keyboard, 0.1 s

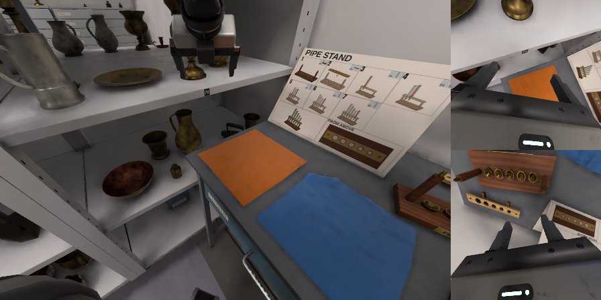R 503 173 241, 31 95 11, -90 25 35, 60. L -45 102 430, -6 78 63, 100 0 10, 110. Base. Camera 1192, 0 64 77, 100 0 0

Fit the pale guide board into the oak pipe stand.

R> d11 f2 s2 i1 e7
